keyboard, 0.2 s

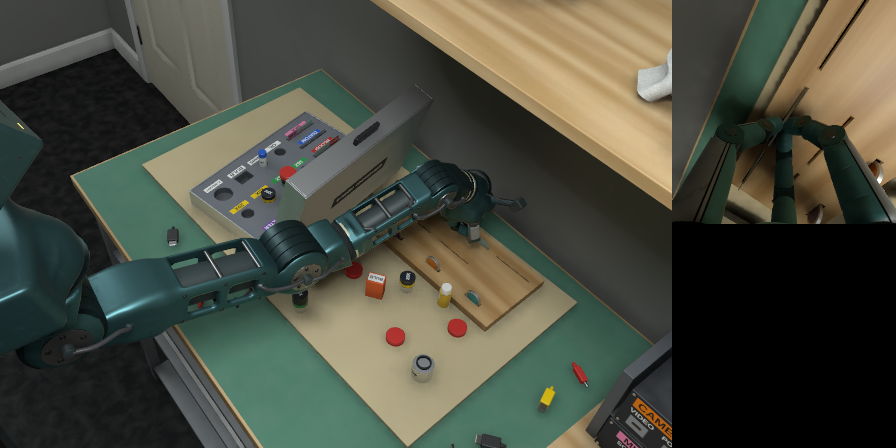R 269 998 879, 21 96 17, -74 27 -62, 0, tips 0 -10 153, 6 4 152, -6 4 152. Base. Camera 1900, 1 75 67, 100 -1 0

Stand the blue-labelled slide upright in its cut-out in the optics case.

> r2 index -1 0 -1
